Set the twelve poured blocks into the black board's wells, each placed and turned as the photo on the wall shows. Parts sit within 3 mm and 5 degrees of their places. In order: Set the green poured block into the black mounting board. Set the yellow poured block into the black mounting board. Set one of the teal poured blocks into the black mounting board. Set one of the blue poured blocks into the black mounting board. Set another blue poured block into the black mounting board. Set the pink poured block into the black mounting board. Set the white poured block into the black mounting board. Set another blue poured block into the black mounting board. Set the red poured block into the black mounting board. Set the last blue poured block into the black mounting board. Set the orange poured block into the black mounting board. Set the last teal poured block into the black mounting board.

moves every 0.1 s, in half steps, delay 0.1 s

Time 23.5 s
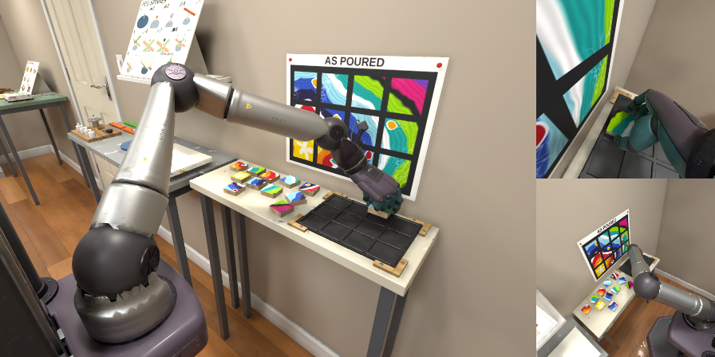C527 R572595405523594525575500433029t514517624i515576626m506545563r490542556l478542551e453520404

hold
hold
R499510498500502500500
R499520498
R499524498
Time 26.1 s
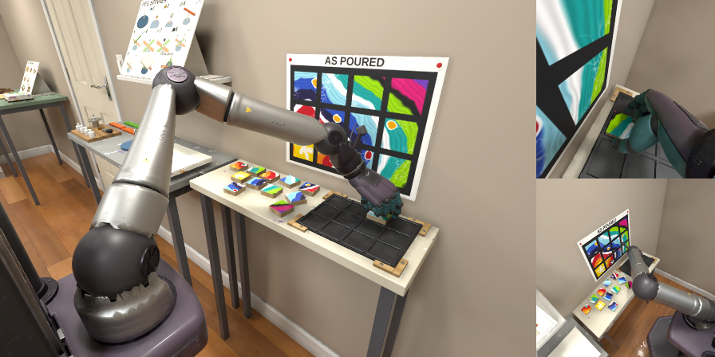C527 R571596405524594526574500433037t514511625i515583626m506544574r490541565l479539559e453520405

R454468530
R435472542
R415480553
R402486564498498501500e407514508
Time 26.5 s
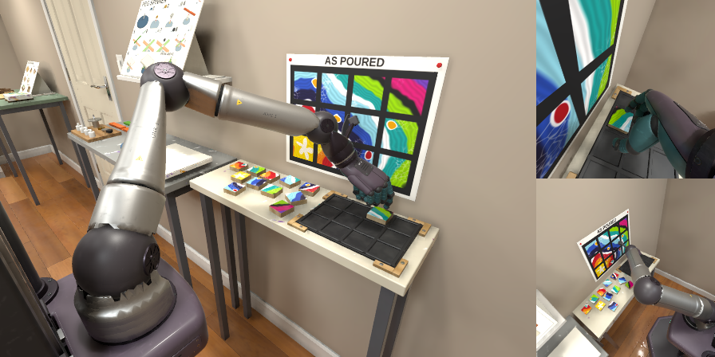C527 R563591410523594525575500433037t514511625i515583626m506544574r490541566l479539560e443519405

R393492570e400520506
R388496574499498502500e401524501
R386498574499498502500
R384500575499498502500
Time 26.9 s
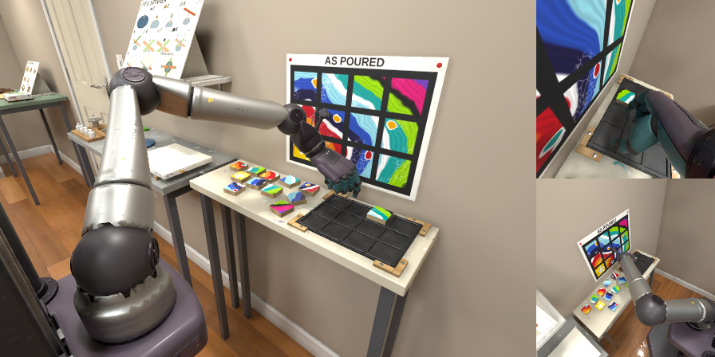C527 R547590421522594525575500434037t514511625i515583626m506544574r490541566l479539560e429522405

R384498575499498502500
R385498577499498502500
R387498576499498502500
R385500577499498502500
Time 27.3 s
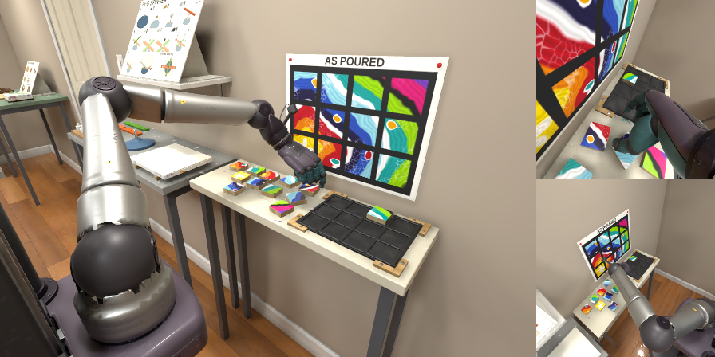C527 R525590436521595524576500435037t514511625i515583626m506544574r490541566l479539560e411527403

R384500575499498502500
R384500575499498502500
R384502575499498502500
R386504574499498502500
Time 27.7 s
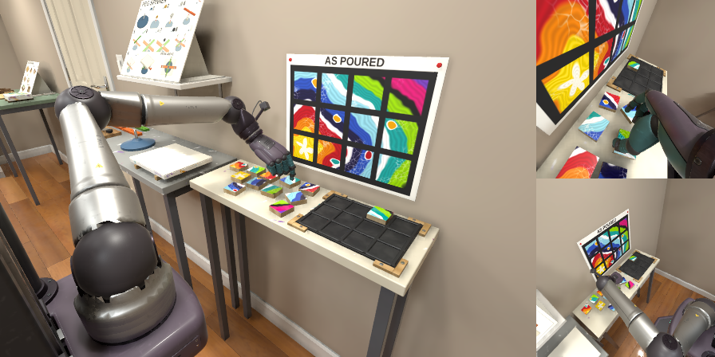C527 R505590449520595523576500435037t514511625i515583626m506544574r490541566l479539560e401531400

R390510573497498503500e464536498
R396516567
R411522559499498502500
R424524549499498502500
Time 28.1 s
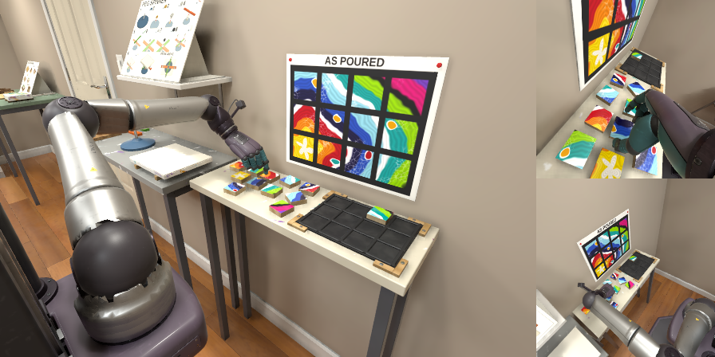C527 R489592461519596522577499436037t514511625i515583626m506544574r490541566l479539560e396535399

R445520534
R463518523
R479512512501498502500
R489506505
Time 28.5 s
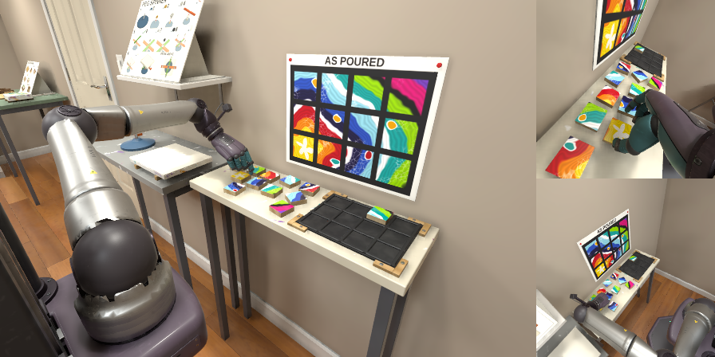C527 R477596468518596521577500437037t514511625i515583626m506544574r490541566l479539560e394540400

R496502501
hold
R499500498
hold
hold
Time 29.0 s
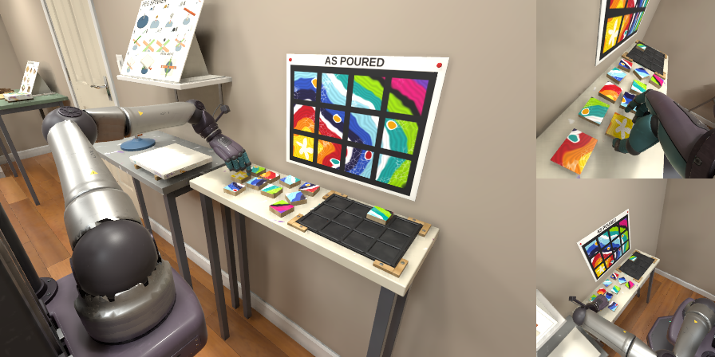C527 R476597469517596522578500437037t514511625i515583626m506544574r490541566l479539560e394540400

R499512496
R498522494500502500500
R499528496
R499524496
hold
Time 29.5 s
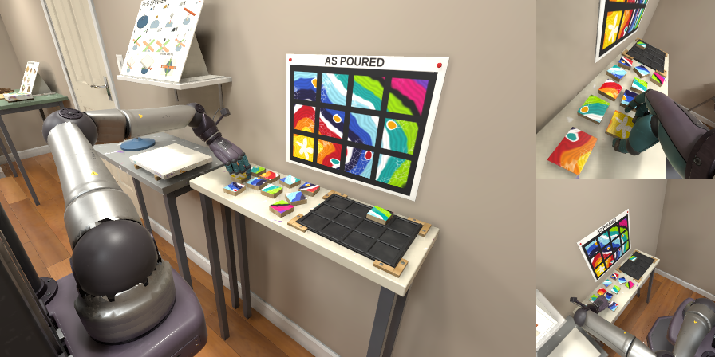C527 R476600469517596521577500437037t514511625i515583626m506544574r490541566l479539560e394541400

hold
hold
hold
Rt500504500i500496500
R501498498
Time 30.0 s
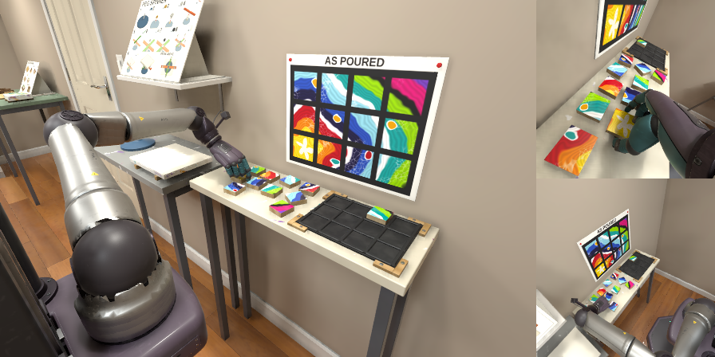C527 R476602469517596521577500437037t514511625i515583626m506544574r490541566l479539560e394542401

Ri500496500
Rt500504500i500494500
hold
Rt501500500i501498500
Rt501506499i501494499m500500499r500500499l500500499
Rt501511498i501489498m500500497r500500497l501500497
Rt501514498i501487498
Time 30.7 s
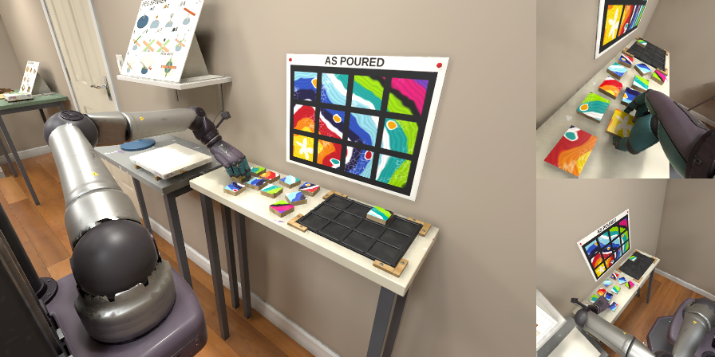C527 R476602469517596521577500437030t515515624i515576626m506544573r490541565l479539559e394542401

Rm500500497r500500497l501501497
R499494498t501514498i502486498m500500497r500500497l501500497
R499488498m500500497l500500498
R499478498m500500497r500500497l500500498
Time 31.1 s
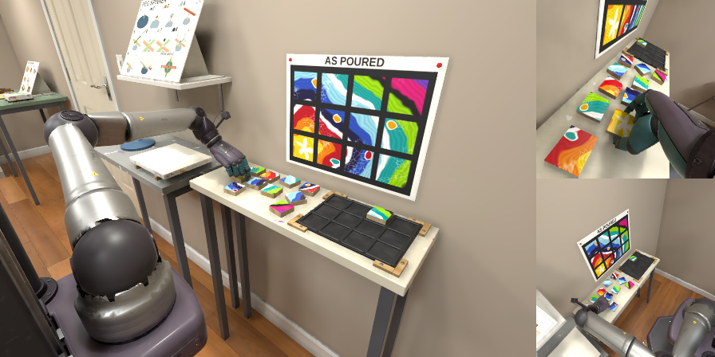C527 R476602469517596521577500437029t515516624i515576626m506544569r490541561l479539555e394542401

R501470498
R504464493500494500500m500500497r500501497l500501498
R510462485500484500500
R519462472500474500500m500500497
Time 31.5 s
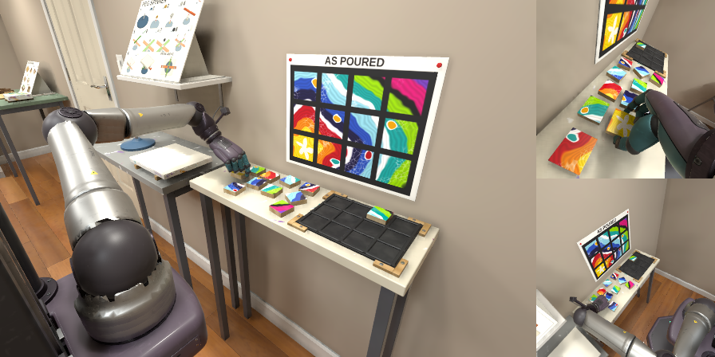C527 R476597468517596522579500438029t515516624i516576626m506544565r490541558l479540553e394538399

R532462458500464500500m500501498r499501499l500501499
R544468444500458500500e486442452
R554478433500454500500e495432447
R560486425500454500500
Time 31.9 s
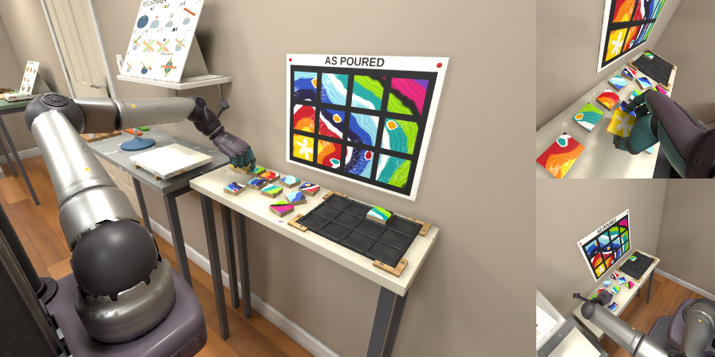C527 R482591462512596525590500456029t515516624i516576626m506545563r490542557l478541551e392528391

R562492420501454498500
R566496417501454498500
R566498417499454498500
R568500416500456500500
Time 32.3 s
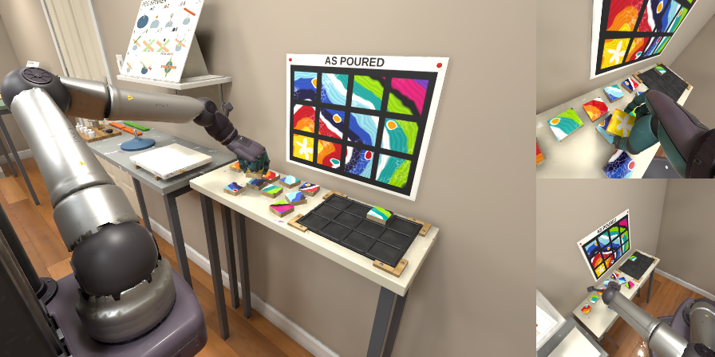C527 R491590450506596527598500479029t515516624i516576626m506545563r490542557l478541551e396516384

R566500417500456500500
R566500417500456500500
R566500417500454500500
R562500424502456499500
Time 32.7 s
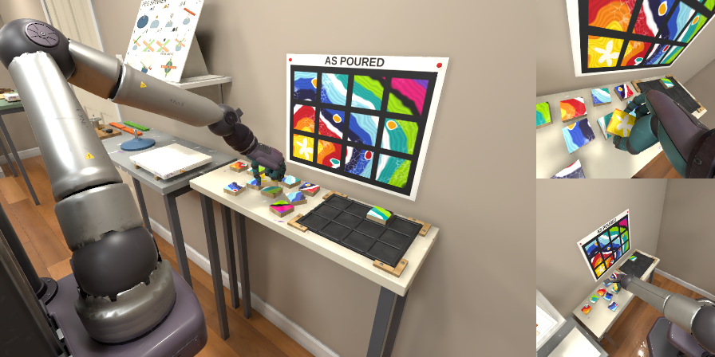C527 R502590436498596527600501506029t515516624i516576626m506545563r490542557l478541551e413498373

R552498435502464499500
R543496446501470498500e596464427
R538496452499472498500e578478438
R537498454500474500500e569484445
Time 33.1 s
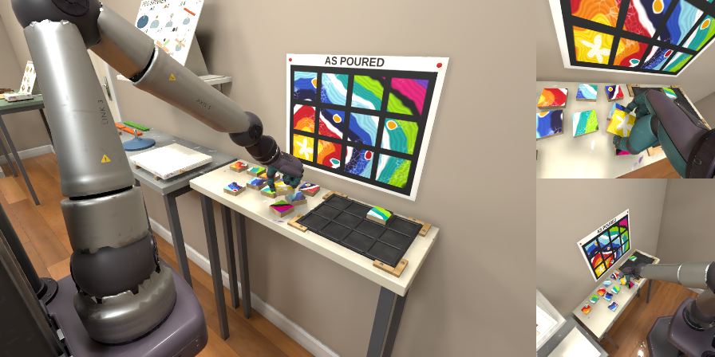C527 R512590424491596526595500530029t515516624i516576626m506545563r490542557l478541551e438486356

R535498457500476500500
R534500459502478499500
R533502457499478498500
R538504452499472498500
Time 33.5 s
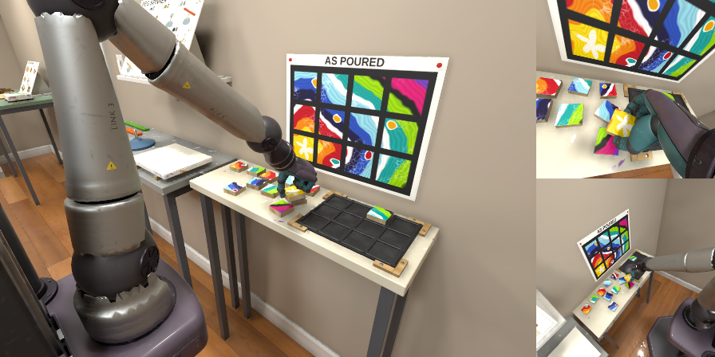C527 R517591418488596525591501542029t515516624i516576626m506545563r490542557l478541551e446485350

R545508446500466500500
R549512444502460499500
R545514448502458499500
R535514457502462499500
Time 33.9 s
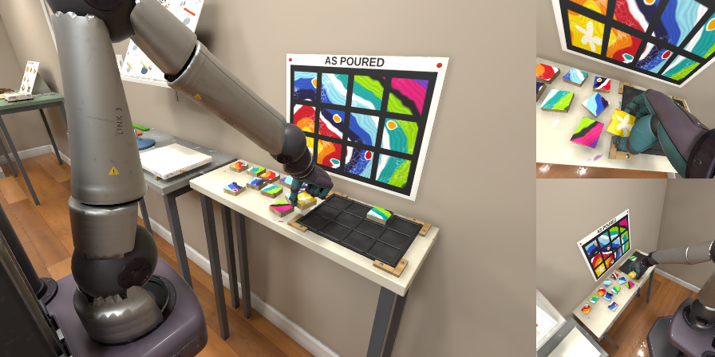C527 R524592410484596522582501558029t515516624i516576626m506545563r490542557l478541551e454485347

R526512468502468499500
R517510479502478499500
R509506487
R502504493
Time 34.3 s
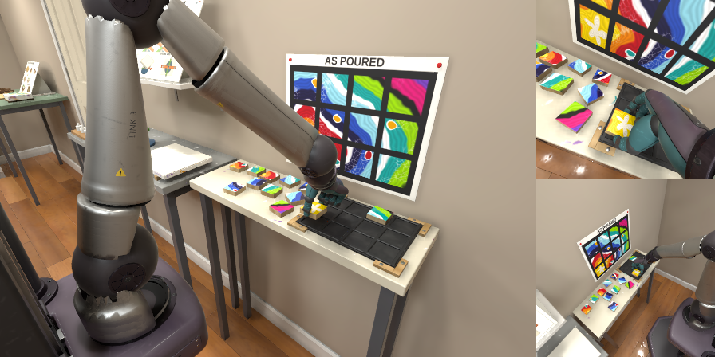C527 R530595403480596519568500573029t515516624i516576626m506545563r490542557l478541551e462487349

R501502496
R499502498
hold
hold
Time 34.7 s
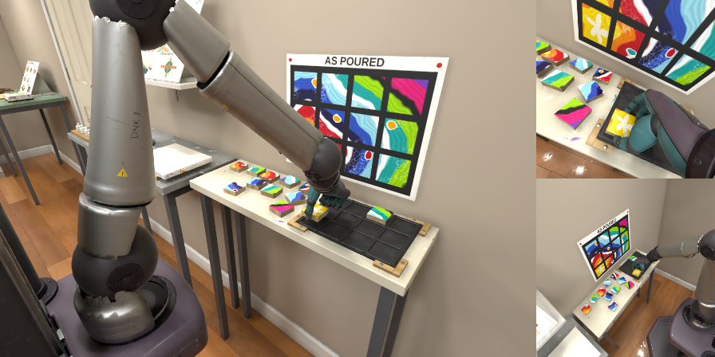C527 R530595403480596519567500574029t515516624i516576626m506545563r490542557l478541551e463487350

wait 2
R501512498498500501500
R503522495498502501500
R503526497
R501520498t502514498i500486497r500501499l500501499
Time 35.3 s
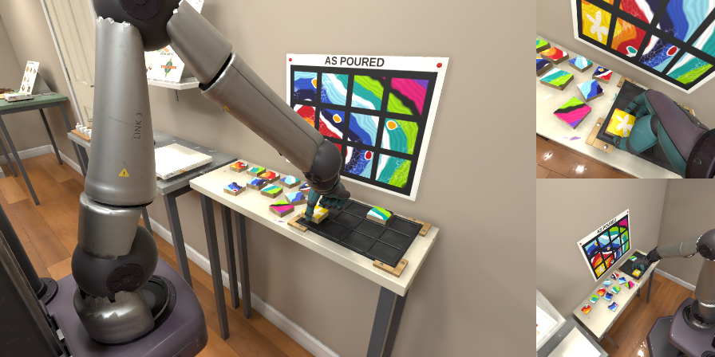C527 R530597403479596518568500574029t515516624i516576626m506545563r490542557l478541551e464488350

R499512498
R499508496
hold
hold
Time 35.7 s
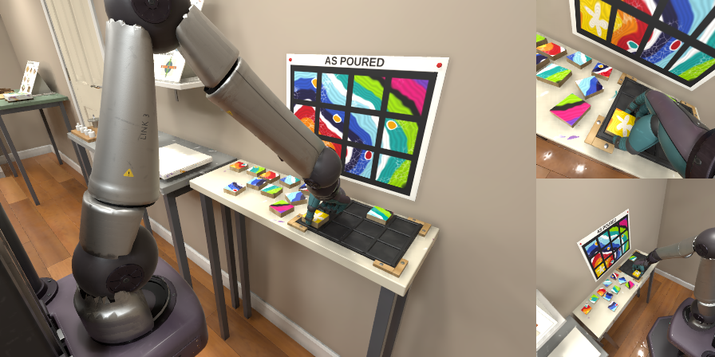C527 R530600403480596518568500573029t516516624i514575625m506545563r490543556l478542551e466488351

hold
Rt500507499i501493499
Rt500501500i500500501
Rt500498500i500502500
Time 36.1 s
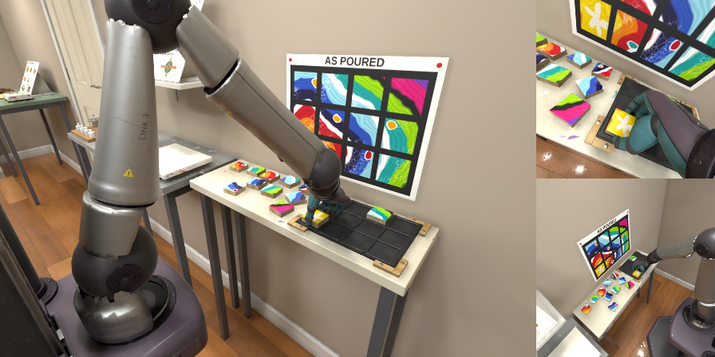C527 R530600403480596519568500573030t516515624i515576625m506545563r490543556l478542551e466488351

Rt500496500i500504500
Rt500496500i500507500m500499503r500499502l500499501
Ri500508500m500499507r500497503l501497503
Rt499499500i500508500m500498507r500498506l500499504
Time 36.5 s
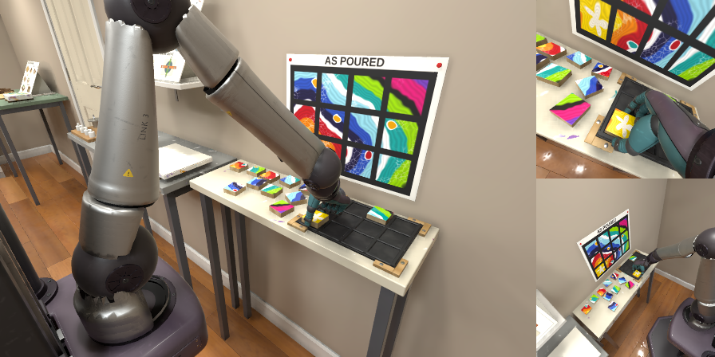C527 R530600402480596519568500573037t516510624i515582625m506544566r490541558l478541552e466489351

Rt499501500i500502500m500500506r500499504l501499503
R499496498i500499500m500500504l501499505
R499490498m500500503r500500502
R499482498r500500502l500500504
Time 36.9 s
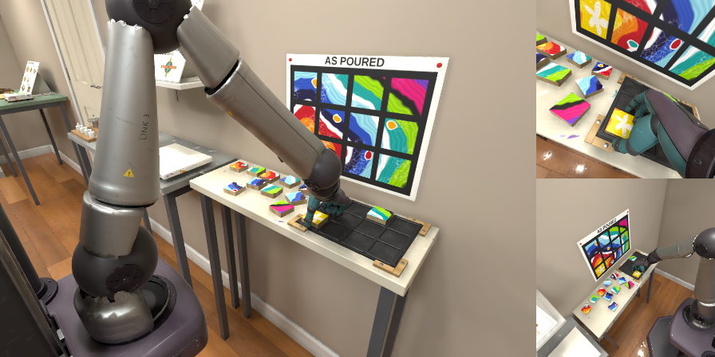C527 R530600403479596518568501573037t515511624i515583625m506543573r490540562l479539558e466488351

R498474499r500500502l500500502
R495468504r500500502
R487466514497498497500r500500502
R478466531494496493500
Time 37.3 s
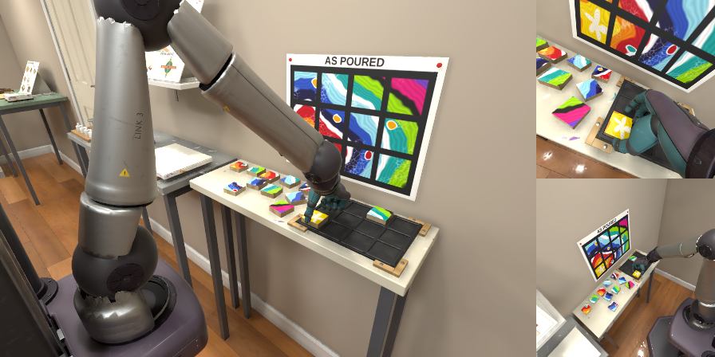C527 R530596403480596518568500573037t515511624i515583625m506543574r490540565l478539560e464488350

R464468550491494490500r500500501
R453472568490494488500
R441480584490494488500
R433488594490492488500
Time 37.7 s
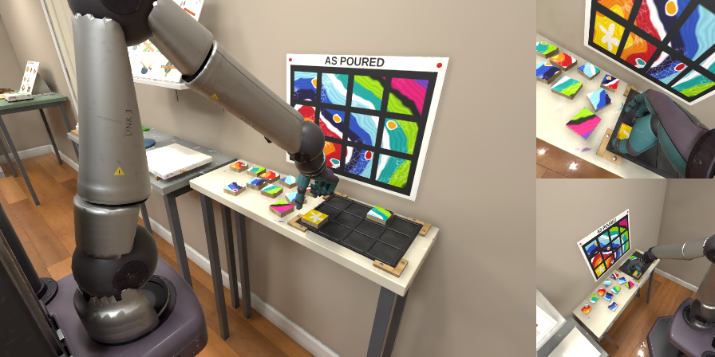C527 R524591412484598513566501575037t515511624i515583625m506543574r490540566l479539560e457486349

R431496599492492488500
R431504599492492488500
R432512596492494488500e470510554
R438518588492494488500
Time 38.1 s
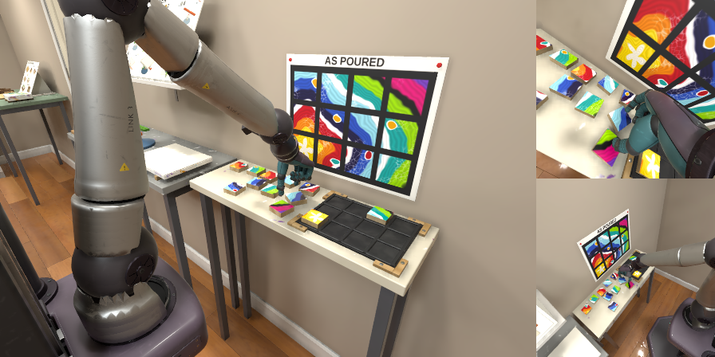C527 R512591430492599506562501579037t515511624i515583625m506543574r490540566l479539560e451486354

R445520576492494486500
R456522558492494488500
R468518542495496491500
R480514524496498495500
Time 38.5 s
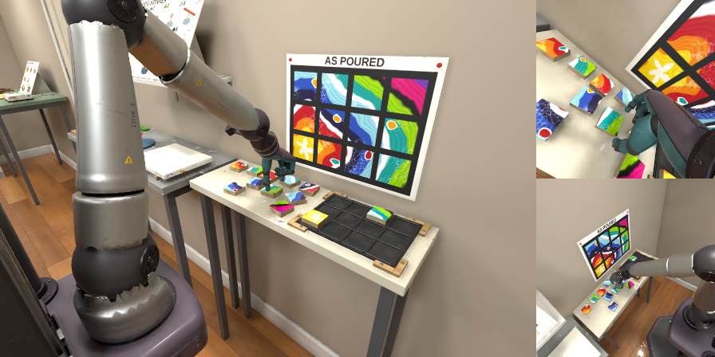C527 R504595442499600501559500581037t515511624i515583625m506543574r490540566l479539560e446489364

R489508512
R497504503499498498500
R498502501
R499502498
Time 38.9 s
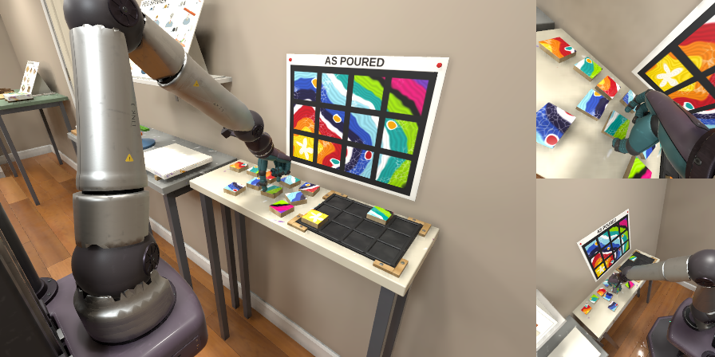C527 R502597444500600500559500581037t515511624i515583625m506543574r490540566l479539560e445490366

R499502498500500500500
hold
hold
hold
R501510496
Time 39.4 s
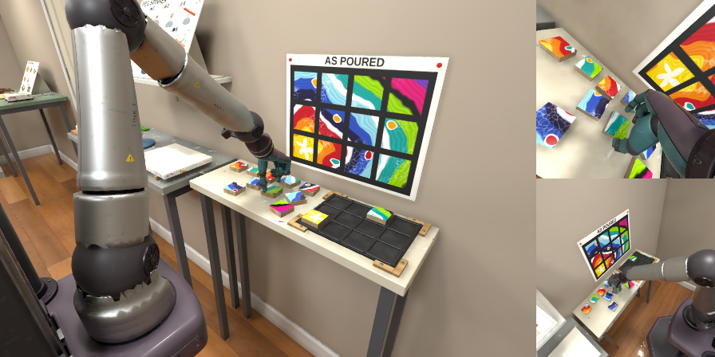C527 R502597444500600500559500581037t515511624i515583625m506543574r490540566l479539560e445490367

R500520494
R500526494500502500500
R501522496
R499514498
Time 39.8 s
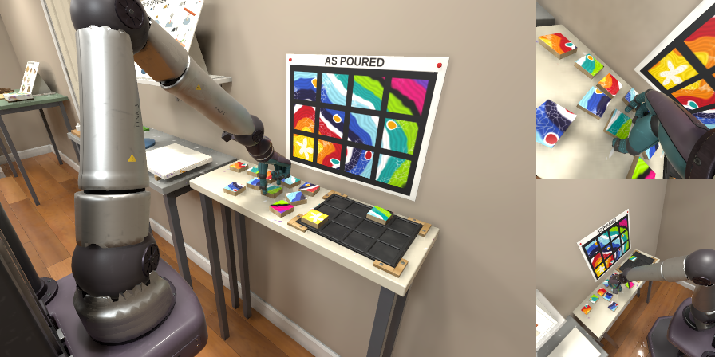C527 R502600443500600500559500581037t515511624i515583625m506543574r490540566l479539560e446490368

hold
hold
hold
Rt500504500i500495500
hold
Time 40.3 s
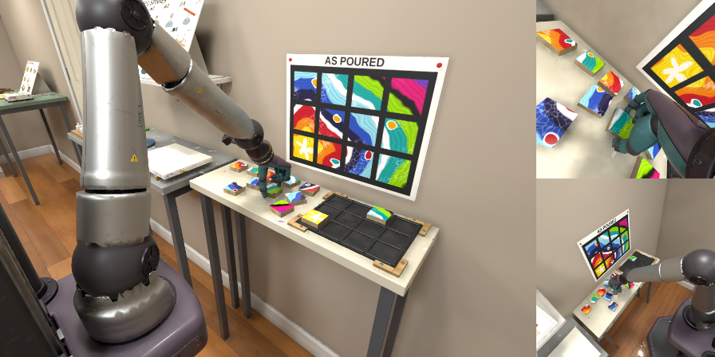C527 R502602444500600500559500581037t515511624i515583625m506543574r490540566l479539560e446491369

Rt500504500i500495500
Rt500504500i500495500
hold
Ri501496500
Rt501508499i501492499m500500498r500500498l500501498
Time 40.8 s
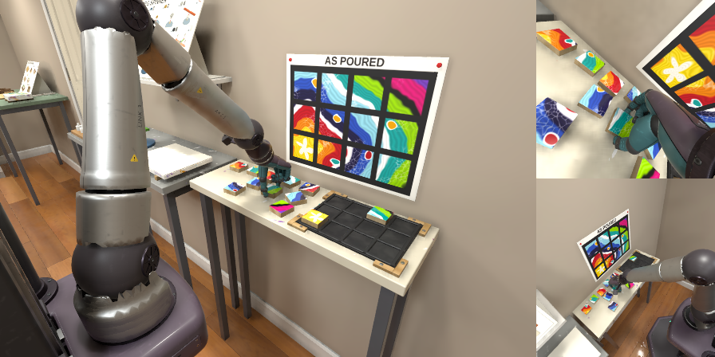C527 R502602444500600500559500581030t515515625i515577625m506543574r490540566l479539560e446491369

Rt501513498i501488498m500500497r500500497l501500497
R499494498i501488498m500500497r500500497l501501497
R499488498t501514498i502486498m500500497r500500497l501501497
R499478498m500500497r500500497
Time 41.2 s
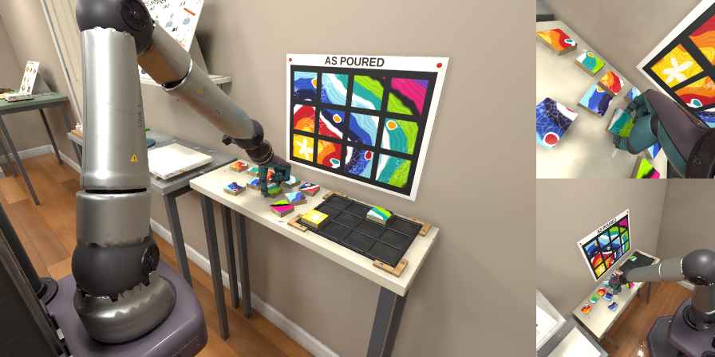C527 R502602444500600500559500581028t515516624i515576625m506543571r490540563l479539557e446491369

R501470498m500500497r500500497l500500498
R505464490
R513462482m500500497r500501497l500500498
R527462465500502500500
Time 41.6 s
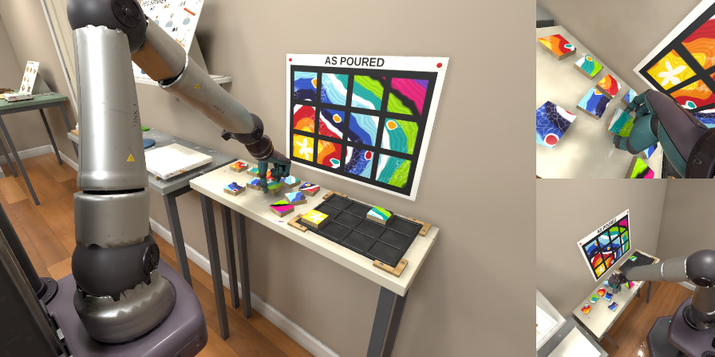C527 R503597443500600500559500581028t515516624i516576625m506543567r490540559l479540554e444489366

R545464446m500500497r500501498l500501498
R560470427500504500500
R574478410
R582486402500504500500i501486498m500501499r500501499l500501499
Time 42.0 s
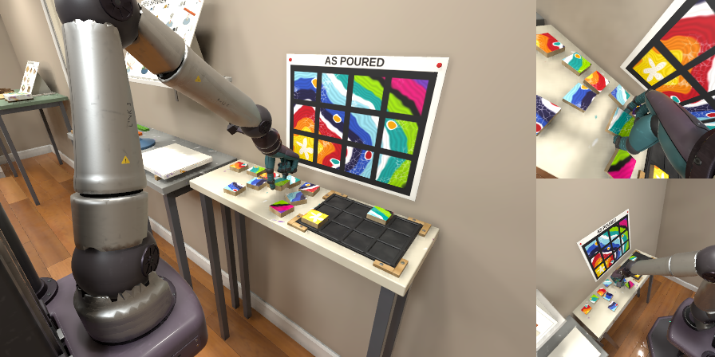C527 R511591434500600500560500580028t515516624i516576625m507543564r490541557l478541552e448487358

R590492393500504500500
R591496391500504500500
R593498388500504500500
R591498389500504500500
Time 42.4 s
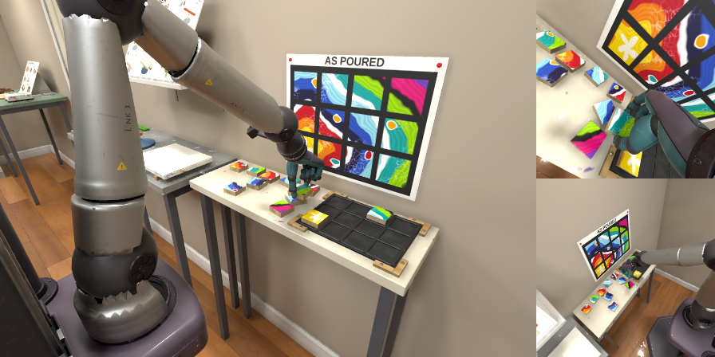C527 R526590416500600500562500578029t515516624i515576626m506544563r490542556l478542551e454486351

R591498389500504500500e535504492
R591500391500504500500e539508499
R593502390e546510501
R591506391500504500500e554514501
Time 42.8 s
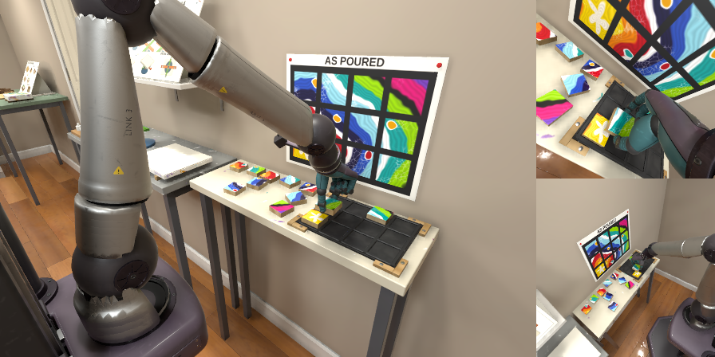C527 R542590398500600500564500577029t515516624i515576626m506544563r490542556l478542551e460487350

R586510394500504500500e559516502
R577514405500504500500
R567516421499504498500
R551516438
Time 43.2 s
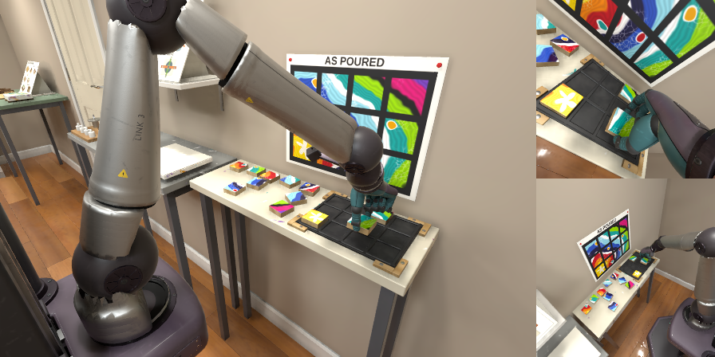C527 R555591382499600500565500576029t515516624i515576626m506544563r490542556l478542551e468489350

R535516455
R523512471500502500500
R512506484
R504502493
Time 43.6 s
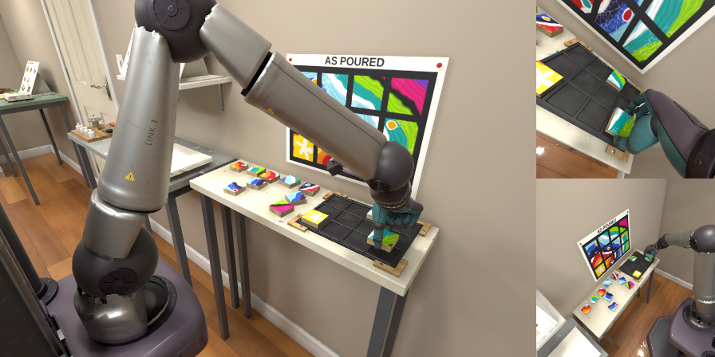C527 R563594373500600500567500575029t515516624i515576626m506544563r490542556l478542551e476492350

R501502496
R499502498
hold
hold
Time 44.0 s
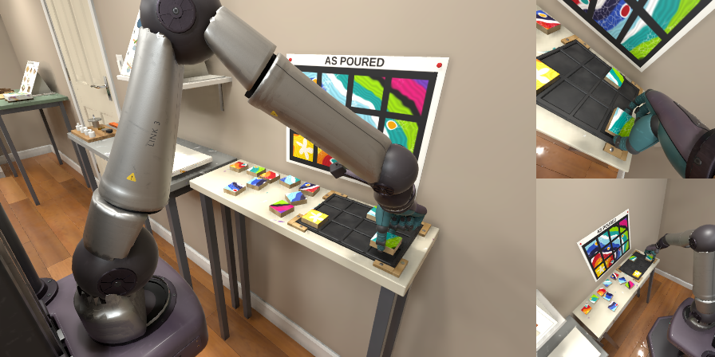C527 R563595373500600500567500574029t515516624i515576626m506544563r490542556l478542551e476492350

hold
Rt502514498m500501500r499501499
hold
hold
R496498501
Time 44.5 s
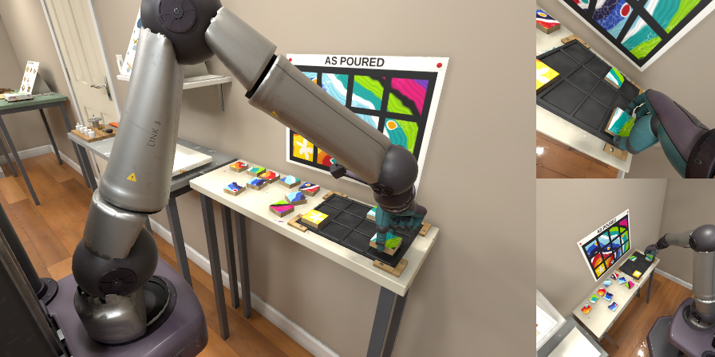C527 R563595373500600500567500574029t516516624i515576626m506545563r490543556l478542551e476492350

hold
hold
hold
R499500498
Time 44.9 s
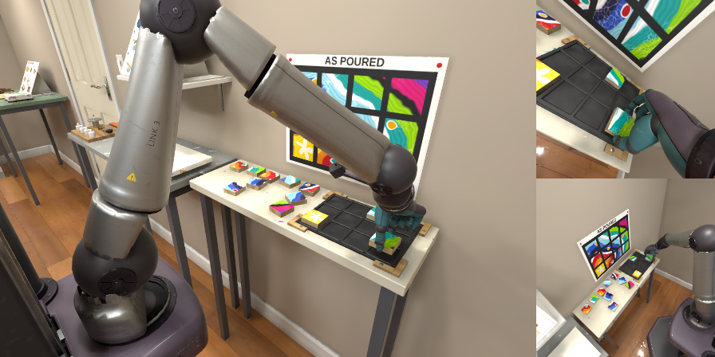C527 R563595373500600500567500574029t516516624i515576626m506545563r490543556l478542551e476492350

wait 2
R499508498502500499500
R501518496
R501524498
R501520498
